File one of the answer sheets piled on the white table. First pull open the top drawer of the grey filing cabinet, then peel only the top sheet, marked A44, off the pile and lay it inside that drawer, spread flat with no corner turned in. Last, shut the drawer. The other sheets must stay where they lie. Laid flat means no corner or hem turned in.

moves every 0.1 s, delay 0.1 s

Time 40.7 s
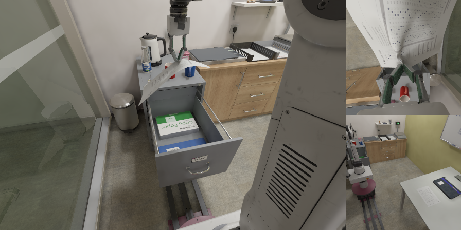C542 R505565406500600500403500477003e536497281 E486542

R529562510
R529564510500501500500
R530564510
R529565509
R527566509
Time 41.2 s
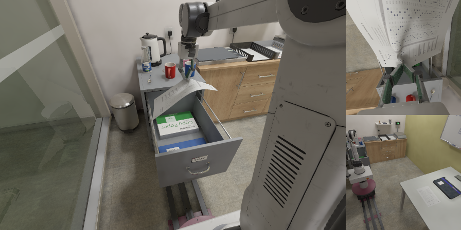C542 R517590410500600500403500477003e537498287 E486542

R522568507
R518569506
R512570504
R508571502
R504571501
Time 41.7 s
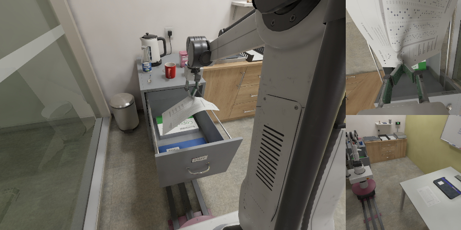C542 R524617412500600500403500477003e537503299 E486542

R502571500
R500572500
R500572500
R500572500
R500571499
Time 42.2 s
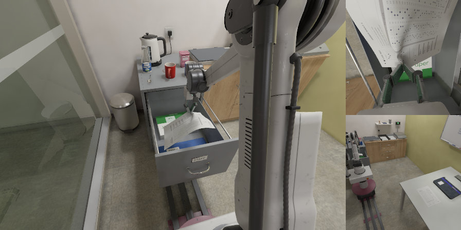C542 R524646412500600500403500477003e536512314 E486542

R500571499
R500572499
R500572500
R501571500
R505569499
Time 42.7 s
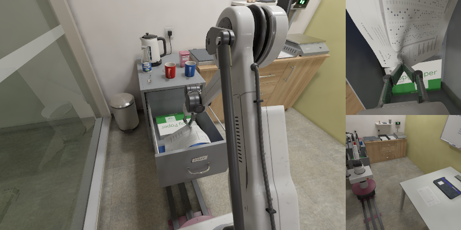C542 R524675412500600500403500477003e534526331 E486542

R511566499
R516561498
R519556497
R518551496
R516546495
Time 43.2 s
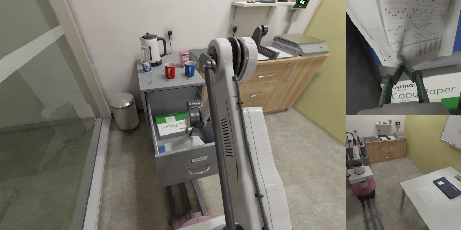C542 R530699411500600500403500477003e535542345 E486542

R511538496
R508531496
R505524497
R503520498
R502513498
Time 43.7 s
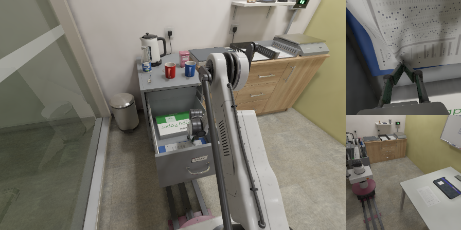C542 R533712410500600500403500477003e537552351 E486542

hold
hold
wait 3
R501504500500500500517
R501502500500500500537
R500501500
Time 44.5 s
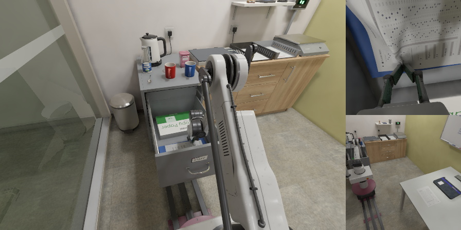C542 R533712410500600500403500477010e537552351 E486542

R500500500
hold
R500500500500500500519
R500501500
hold
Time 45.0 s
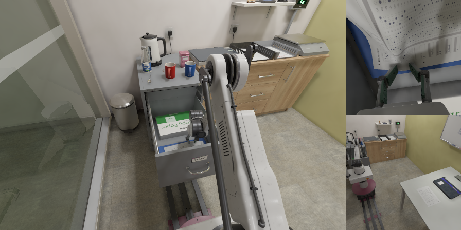C542 R533712409500600500403500477050e537552351 E486542

hold
R500501501500500500517
R500502501
hold
R500502500
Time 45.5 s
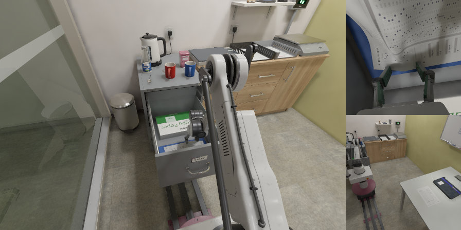C542 R533712410500600500403500477076e537552351 E486542

R500500500
R500491500
R500479500
R500466500
R500457500
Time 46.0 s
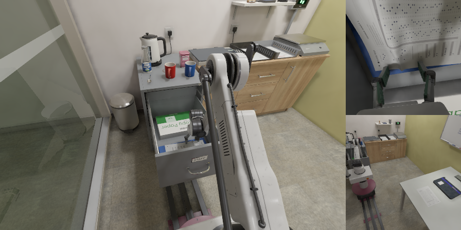C542 R533708410500600500403500477078e537548348 E486542

R500445500
R499435499
R498428496
R495426491
R493426484
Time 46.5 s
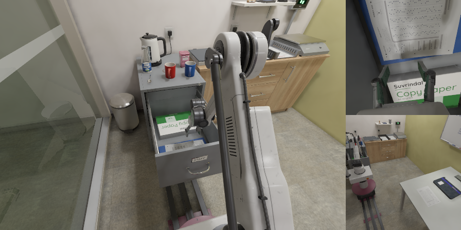C542 R533685409500600500403500477078e538529335 E486542

R490427478
R487429472
R484431468
R483433465
R483434463
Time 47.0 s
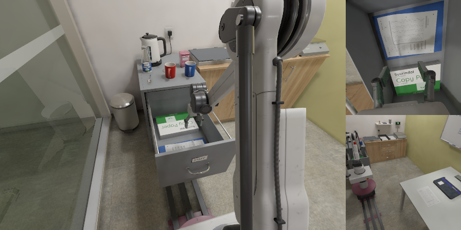C542 R528657400500600500403500477078e537510311 E486542

R483434463
R482434462
R483434463
R483438464
R488455474
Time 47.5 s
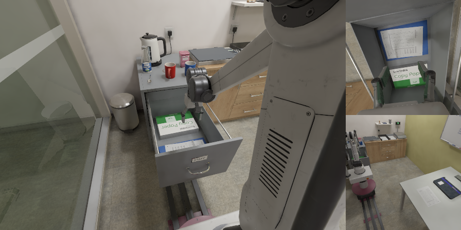C542 R522630385500600500403500477078e538497283 E486542

R493474485
R497490494
hold
hold
hold
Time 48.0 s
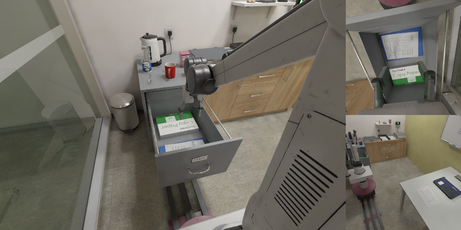C542 R519621380500600500403500477078e539495276 E486542

R506501478502500500483
R512501457504500501466
R518502438506500501500
R519502433506500502460
R520503430506500501460
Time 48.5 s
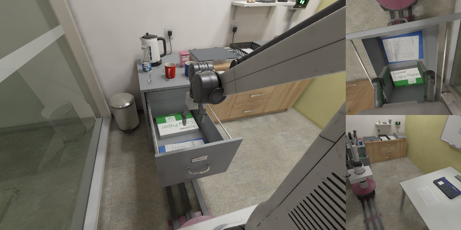C542 R524622365499600505403500477064e542493259 E486542

R520503430506500501460
R520504430507500501460
R520508432507500502463
R517523442510500503500
R513538455512500503500
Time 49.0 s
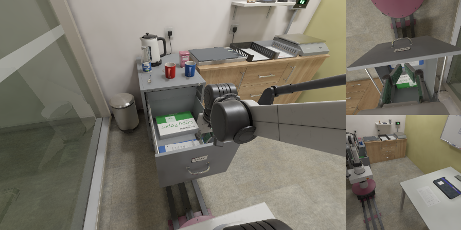C542 R531624338496599516403500477000e546496226 E486542

R508548475513500503500
R503549492513500503500
R499545505511500502500
R496534515508500502500
R494522524
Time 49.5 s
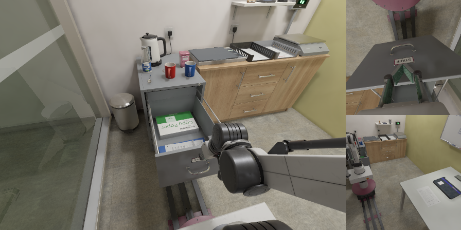C542 R533643334493594532403500477000e544493240 E486542

R493511531
R492505536
R490502543
R487501553
R485501563502500500500
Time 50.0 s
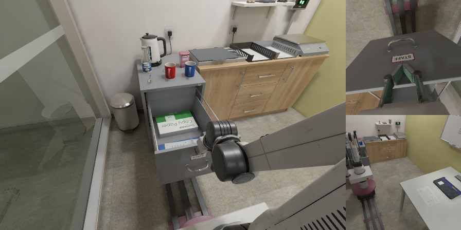C542 R529645348492594533403500477000e542493260 E486542

R484500568503500500500
R483500572504500501500
R482500574505500501500
R482500575505500501500
R482499575505500501500
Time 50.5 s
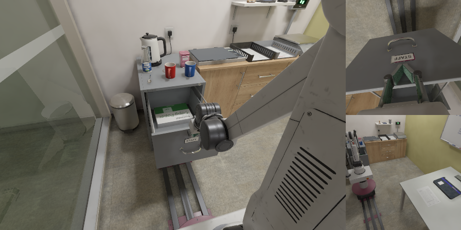C542 R523646375491592538403500477000e539496281 E486542

R482499574505500501500
R482499574505500502500
R483499573505500502500
R483499573505500502500
R483499573505500501500
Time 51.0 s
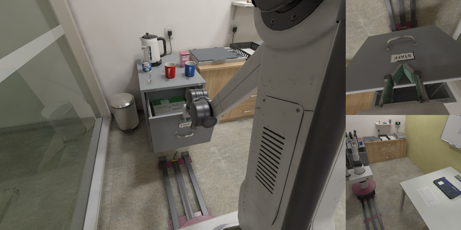C542 R516645404490590543403500477000e535503298 E486542

R483499573505500501500
R483499572505500501500
R483499569505500501500
R485500563
R486500556
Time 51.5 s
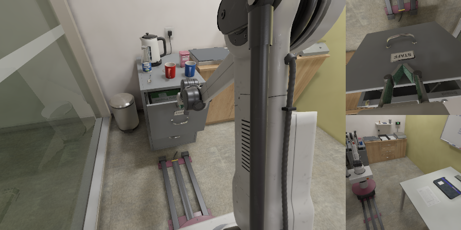C542 R510645432489587548403500477000e532511313 E486542

R488500550
R489500545
R490500541
R491500537
R492500534
